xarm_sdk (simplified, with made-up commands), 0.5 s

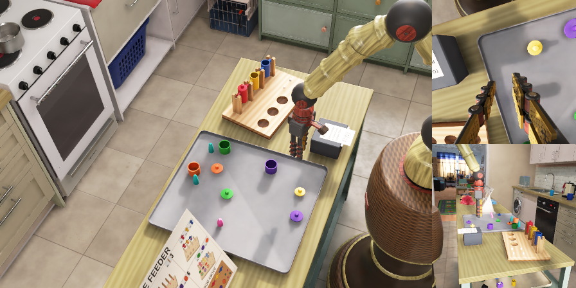R 434 -130 132, 0 -2 -100, 55 83 -1, 30. Base. Camera 557 1012 1580, 9 -63 -77, -100 -6 -7
arm.set_servo_cartesian([433.6, -130.4, 132.1, -179.2, 0.7, 146.4])
arm.set_gripper_position(194)
base.move(0.0, 0.0, 0.0)

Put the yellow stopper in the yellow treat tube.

arm.set_servo_cartesian([431.9, -33.9, 89.1, -180.0, 0.0, 145.9])
base.move(-0.1, -0.2, 0.0)
